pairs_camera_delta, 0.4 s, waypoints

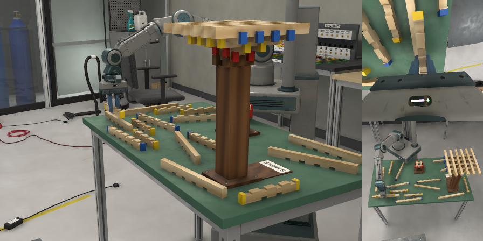R -289 -49 1908, 0 97 25, -87 13 -47, 17. Base. Camera 1293, -1 -97 -26

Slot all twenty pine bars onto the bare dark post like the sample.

position x=+140 y=-24 z=-55 rotation rx=-0.1 ry=+0.1 rz=-0.3 grip=-17 | base forward=+0 left=+0 turn_left=+0.0
